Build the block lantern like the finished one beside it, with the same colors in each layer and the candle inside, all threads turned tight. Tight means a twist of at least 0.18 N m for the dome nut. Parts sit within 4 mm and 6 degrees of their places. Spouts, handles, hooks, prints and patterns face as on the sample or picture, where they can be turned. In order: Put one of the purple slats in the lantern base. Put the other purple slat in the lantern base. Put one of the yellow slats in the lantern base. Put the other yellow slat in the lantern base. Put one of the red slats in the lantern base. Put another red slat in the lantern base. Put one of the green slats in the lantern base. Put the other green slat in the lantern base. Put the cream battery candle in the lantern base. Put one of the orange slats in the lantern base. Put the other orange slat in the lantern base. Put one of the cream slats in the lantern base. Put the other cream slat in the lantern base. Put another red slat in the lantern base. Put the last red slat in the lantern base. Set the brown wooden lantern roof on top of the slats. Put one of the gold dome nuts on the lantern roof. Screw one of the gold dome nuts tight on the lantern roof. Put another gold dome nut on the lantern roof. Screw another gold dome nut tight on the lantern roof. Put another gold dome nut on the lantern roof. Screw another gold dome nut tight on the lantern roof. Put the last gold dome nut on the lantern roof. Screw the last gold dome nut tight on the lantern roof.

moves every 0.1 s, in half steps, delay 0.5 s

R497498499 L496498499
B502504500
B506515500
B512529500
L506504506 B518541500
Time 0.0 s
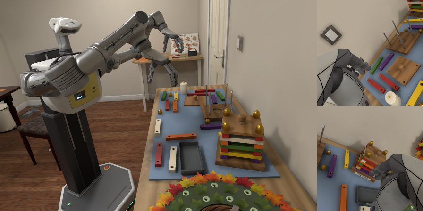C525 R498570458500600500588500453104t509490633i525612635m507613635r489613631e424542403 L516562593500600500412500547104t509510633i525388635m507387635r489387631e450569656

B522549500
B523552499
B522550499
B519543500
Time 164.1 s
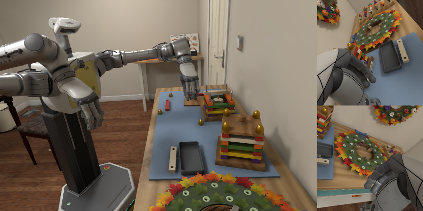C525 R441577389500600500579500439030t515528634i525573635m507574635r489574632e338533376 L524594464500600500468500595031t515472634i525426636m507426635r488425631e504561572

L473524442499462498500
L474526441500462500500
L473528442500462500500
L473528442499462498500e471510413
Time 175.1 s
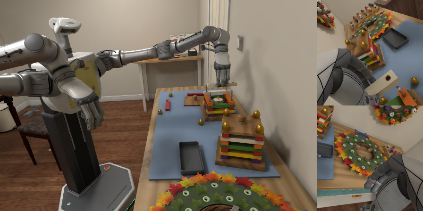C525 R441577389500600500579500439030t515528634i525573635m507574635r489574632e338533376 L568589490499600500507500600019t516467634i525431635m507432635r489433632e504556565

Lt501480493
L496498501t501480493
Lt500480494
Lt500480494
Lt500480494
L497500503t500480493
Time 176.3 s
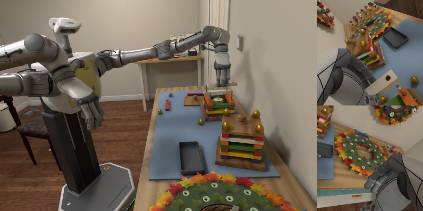C525 R441577389500600500579500439030t515528634i525573635m507574635r489574632e338533376 L568589490500600500507500600019t516467634i525431635m507432635r489433632e504556565

L498512501t500480493
L497510503t500480493
L497506503t500481494
Lt500481494
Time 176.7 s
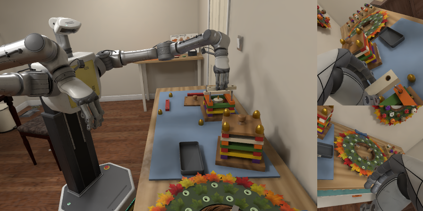C525 R441577389500600500579500439030t515528634i525573635m507574635r489574632e338532376 L567595491499600500511500599019t516467634i525431635m507432635r489433632e504559566

Lt500481494
Lt500480494
L496500501t500481494
L496514501t500480494
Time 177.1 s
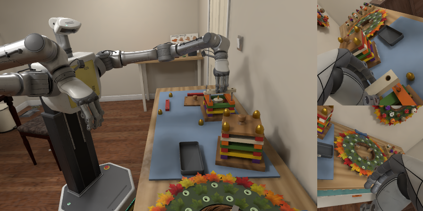C525 R441577389500600500579500439030t515528634i525573635m507574635r489574632e338532376 L567597491499600500511500599019t516467634i525431635m507432635r489433632e504560566

L497528503t500480493
L499542503t500480493
L499548503t500480493
L497540503t500481494
L496524501t500485495i499508497m500504498r500503499
L496510501t500495499i500503499m500501500r500501500
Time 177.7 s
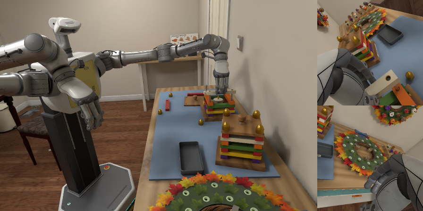C525 R441577389500600500579500439030t515528634i525573635m507574635r489574632e338532376 L567600491499600500511500599019t516467634i525431635m507432635r489433632e504561566

Lt500501500i500499500m500499500r500499500
hold
Li500499500m500499500r500499500
Lt500500499i500499500m500499500r500499500
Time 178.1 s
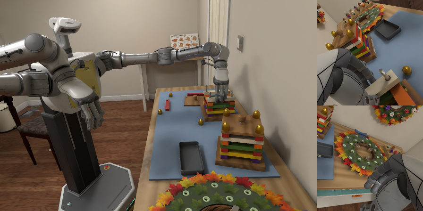C525 R441577389500600500579500439030t515528634i525573635m507574635r489574632e338533376 L568609491499600500511500599019t516467634i525431635m507432635r489433632e504566567

Lt500502500i500497500m500497500r500497500
Lt499503500i500496500m500497500r500497500
Li500498500r500497500
Lr500496500
Lm500499500
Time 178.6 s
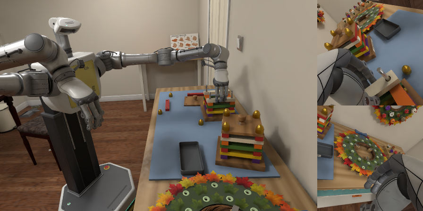C525 R441577389500600500579500439030t515528634i525573635m507574635r489574632e338532376 L567609491499600500511500599023t515469634i525430635m507430635r489432632e504567568

hold
hold
L497484503
L497466503t500502500i500498500m500498500r500499499
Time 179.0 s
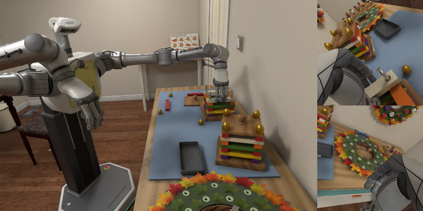C525 R441577389500600500579500439030t515528634i525573635m507574635r489574632e338532376 L567610491499600500511500599029t515472634i525426635m507427635r489428632e504567568

L497442503
L494424506499504498500r500499500
L477416519499514498500e500454500
L459424534500524500500e499460520
L443450548501532502500
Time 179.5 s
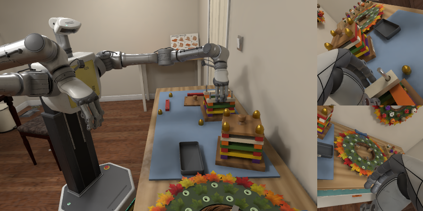C525 R441577389500600500579500439030t515528634i525573635m507574635r489574632e338533376 L567609491499600500511500599030t515472634i525427635m507427635r489425632e504567568

L434482558501536502500
L433508561501538502500
L437516555499538503500
L439522550499538503500
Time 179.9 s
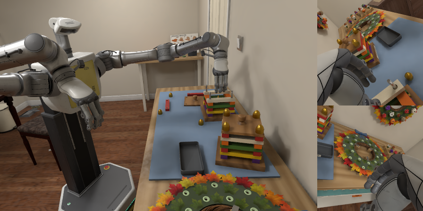C525 R441577389500600500579500439030t515528634i525573635m507574635r489574632e338533376 L566594492500600500515500599033t515474634i525425635m507425635r489424631e504559568

L442524546501538502500e494512536
L444526546501538502500
L444528546501538502500
L448532544501538502500
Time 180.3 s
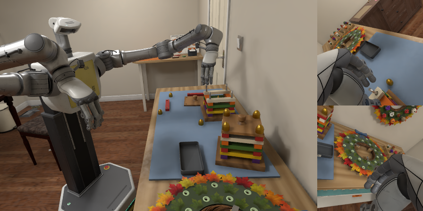C525 R441577389500600500579500439030t515528634i525573635m507574635r489574632e338532376 L553588503501600500539500592033t515474634i525425635m507425635r489424631e503559581

L450532544501538502500
L450532544501538502500
L447534543501538502500
L447538543501538502500
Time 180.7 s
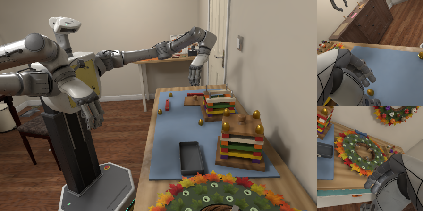C525 R441577389500600500579500439030t515528634i525573635m507574635r489574632e338532376 L539594514501600499566500575033t515474634i525425635m507425635r489424631e501563594

L447538543501538502500e491514527
L448540544501538502500
L446542545501538502500
L444546546501538502500
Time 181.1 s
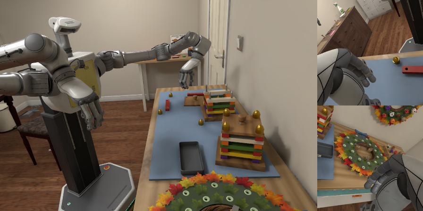C525 R441577389500600500579500439030t515528634i525573635m507574635r489574632e338532376 L529601523501600499584500554033t515474634i525425635m507425635r489424631e499567601

L440552547503538501500e486498531
L444554546501534502500e486494526
L451552541501530502500e486508526
L464546530501520502500
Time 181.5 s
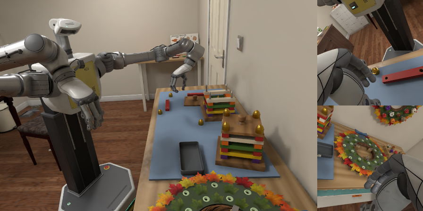C525 R441577389500600500579500439030t515528634i525573635m507574635r489574632e338534376 L519608531501600499595500532033t515474634i525425635m507425635r489424631e497569606

L480530516
L490516508500502500500
hold
hold
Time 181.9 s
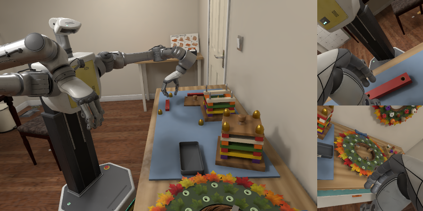C525 R441577389500600500579500439030t515528634i525573635m507574635r489574632e338533376 L506620542500600500600500502033t515474634i525425635m507425635r489424631e492571616

hold
hold
L500498500
hold
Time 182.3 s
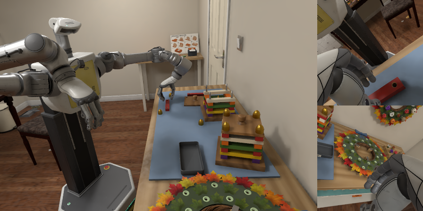C525 R441577389500600500579500439030t515528634i525573635m507574635r489574632e338533376 L502626545500600500600500495033t515474634i525425635m507425635r489424631e491572617

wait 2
L496510499500502500500
L493522498500504500500
L493528498
L496528499t500498500i500501500m500502500r500502500
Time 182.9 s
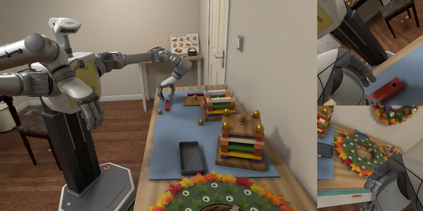C525 R441577389500600500579500439030t515528634i525573635m507574635r489574632e338533376 L503626545500600500600500496033t515474634i525425635m507425635r489424631e491572617

L498526501t501495500i500505500m500505500r500505500
L499522503r500505500
L499512503t501496500i500505500m500505500r500505500
Lt501497500i500505500m500505500r500505500
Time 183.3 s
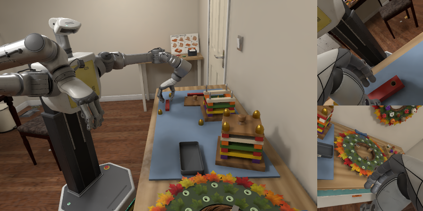C525 R441577389500600500579500439030t515528634i525573635m507574635r489574632e338533376 L502629544500600500600500494033t515474634i525425635m507425635r489424631e491574617

Lt500500501i499505500m500505500r500505500
Lt500497499i499501499m500500499r500505500
Lt501487496i499504498m500501498r500503500
Lt502479493i499508497m499503498r500503499
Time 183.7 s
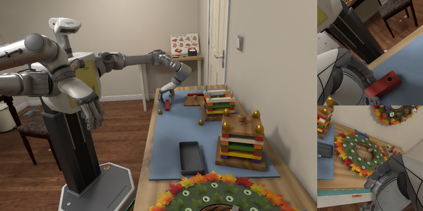C525 R441577389500600500579500439030t515528634i525573635m507574635r489574632e338533376 L502635545500600500600500494024t515469634i525429635m507429635r489429631e491577616

L498496501t502479493i499511497m499505499r500504498
L498482501t502480494r500505498
L498466501500498500500t501481494m500505498r500504498
L500448500500490500500t501481494
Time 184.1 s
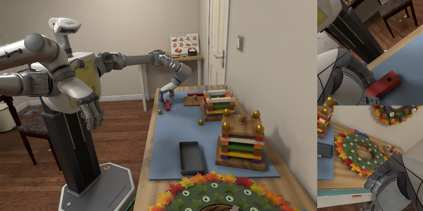C525 R441576389500600500579500439030t515528634i525573635m507574635r489574632e338533376 L502635544500600500600500494022t515470634i525432635m507432635r489434632e491577616

L504438499500480500500t501480493r500503499
L508436497500470500500t501480494
L513438495500464500500t501481494e495462510
L516444492500462500500t501481494
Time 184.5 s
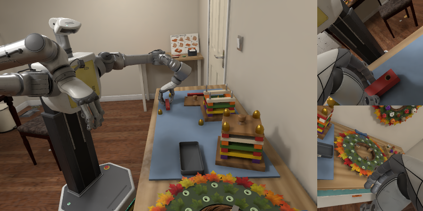C525 R441577389500600500579500439030t515528634i525573635m507574635r489574632e338533376 L502633544500600500600500494019t516467634i525432635m506432635r488434632e491577617

L517448489500462500500t501481494
L519454489498462501500t501481494
L524456489498460501500t501481494
L524460489500460500500t501481494
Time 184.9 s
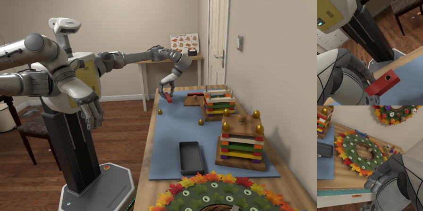C525 R441577389500600500579500439030t515528634i525573635m507574635r489574632e338533376 L503620544500600500599500511019t516467634i525432635m506432635r488434632e490570619

L525462487500462500500t501481494m500504499
L527466486500462500500t500481494
L529468485499462498500t500481494
L529472485499462498500t500481494
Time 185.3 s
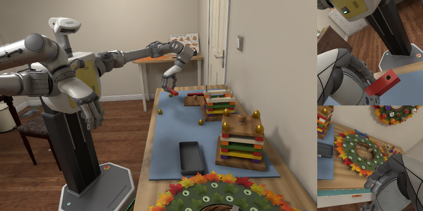C525 R441577389500600500579500439030t515528634i525573635m507574635r489574632e338533376 L509608541500600500590500543019t516467634i525432635m506432635r488434632e488563622

L531474485499462498500t500481494
L531476485500462500500t500481494e499484498
L530478483498462501500t500481494
L532478482497462499500t500481494
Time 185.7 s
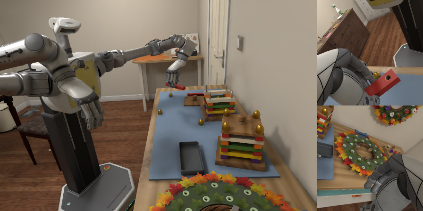C525 R441577389500600500579500439030t515528634i525573635m507574635r489574632e338533376 L514602538499600500577500564020t516467634i525432635m506432635r488434632e488560622

L532480484499462498500t500481494
L532484484499462498500t500481494
L532484482499462498500t500481494
L532484482499462498500t500481494
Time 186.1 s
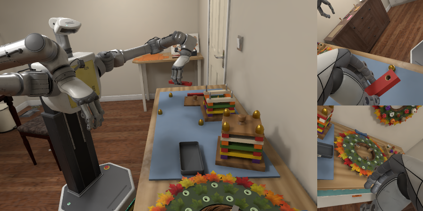C525 R441577389500600500579500439030t515528634i525573635m507574635r489574632e338533376 L522596534499600500552500585020t516467634i525432635m506432635r488434632e487556623

L530486483499462498500t500481494
L532488482499462498500t499481494
L532488482499462498500t499481494
L532490482499462498500t499481494
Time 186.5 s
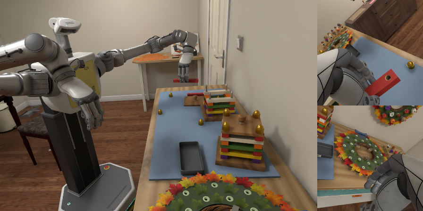C525 R441576389500600500579500439030t515528634i525573635m507574635r489574632e338533376 L528593531499600500529500596020t516467634i525432635m506432635r488434632e487555622

L532492482499460498500t499481494
L534492481499460498500t499481494e509492484
L534492481499462498500t499481494
L534492481500462500500t499481494
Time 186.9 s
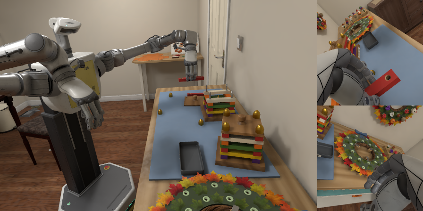C525 R441576389500600500579500439030t515528634i525573635m507574635r489574632e338533376 L536590527499600500501500600020t516467634i525432635m506432635r488434632e488554621

L534494481500462500500t499481494r500504498
L536496481501462497500t499481494
L536494481501462497500t499481494
L536496481501462497500t499481494r500503499
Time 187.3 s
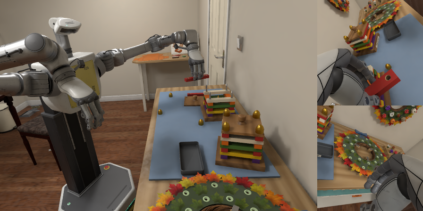C525 R441576389500600500579500439030t515528634i525573635m507574635r489574632e338533376 L544589523499600500472500596020t516467634i525432635m506432635r488434632e489553619

L536496481499462498500t499481494
L537496480499460498500t498481494
L539498479502462499500t498481494
L541500479502462499500t498481494
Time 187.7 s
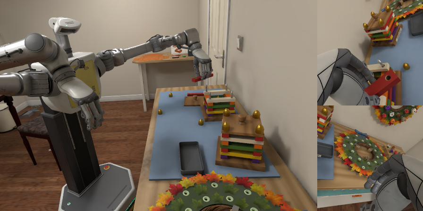C525 R441577389500600500579500439030t515528634i525573635m507574635r489574632e338533376 L552587518499600500446500584020t516467634i525432635m506432635r488434631e492552614

L541500477501462497500t498481494
L541502477501460497500t498481494e519498440
L542500476502460499500t498481494
L547500477502462499500t498481494
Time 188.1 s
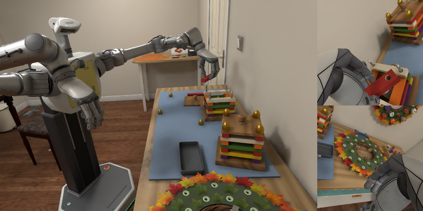C525 R441576389500600500579500439030t515528634i525573635m507574635r489574632e338533376 L562587513499600499422500562020t516467634i525432635m506432635r488434631e497553605

L548502474501462497500t498481494
L548504474501464497500t498481494
L545506477501470497500t498481494
L536504481501480497500t498481494
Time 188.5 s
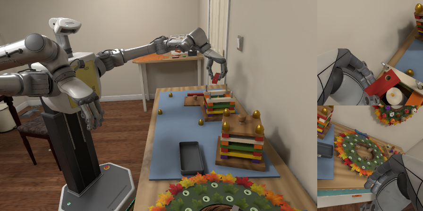C525 R441577389500600500579500439030t515528634i525573635m507574635r489574632e338533376 L570587509499600499408500540020t516467634i525432635m506432635r488434631e499553596

L527504486502490499500t498481494
L515502495500496500500t497481494
Lt497481494
L497498503t497481494
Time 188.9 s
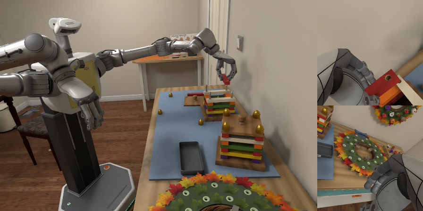C525 R441577389500600500579500439030t515528634i525573635m507574635r489574632e338533376 L582588502499600499401500512020t516467634i525432635m506432635r488434631e503554577

Lt497481494
Lt497481494
Lt497481494
L496504501500502500500t497481494
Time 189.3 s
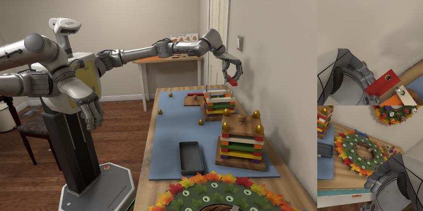C525 R441577389500600500579500439030t515528634i525573635m507574635r489574632e338533376 L586589500499600500400499507020t516467634i525432635m506432635r488434631e504554571

L494514502500506500500t497481494
L495524504499508498500t497481494
L498530505t497481494
L497528503500502500500t497481494
L496520501t497481494
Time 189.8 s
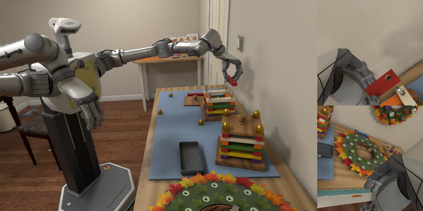C525 R441577389500600500579500439030t515528634i525573635m507574635r489574632e338533376 L586589500500600500400500507020t516467634i525432635m506432635r488434631e504555571

L498518501t496481494
L498518501t496481494
L497524503t496481494e501508497
L497534503t496481494
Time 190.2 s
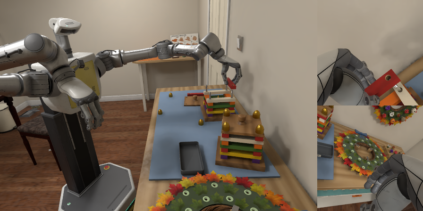C525 R441577389500600500579500439030t515528634i525573635m507574635r489574632e338533376 L586594501500600500401500511020t516467634i525432635m506432635r488434631e504558573

L499534503t496481494
L499528503t496481494
L499514503t498490497i499506498m500502499r500502499
Lt500499500i500501500m500501500r500501500
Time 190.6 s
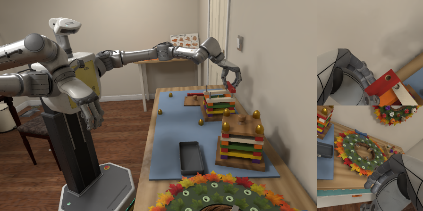C525 R441577389500600500579500439030t515528634i525573635m507574635r489574632e338533376 L585598500500600500401500511020t516467634i525432635m506432635r488434631e504560573

Lt500501500i500499500m500499500r500499500
Li500499500
Li500499500m500498500r500498500
Lt500500499i500498500
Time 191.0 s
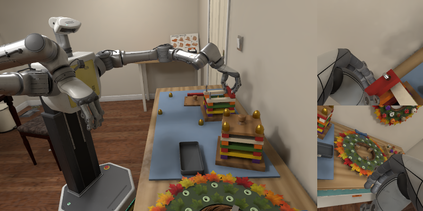C525 R441577389500600500579500439030t515528634i525573635m507574635r489574632e338532376 L585605500500600500401500511020t516467634i525432635m506432635r488434631e504562574

Lt500503500i500496500m500497500r500497500
Li500497500
Lt500502500m500497500r500496500
Lr500496500
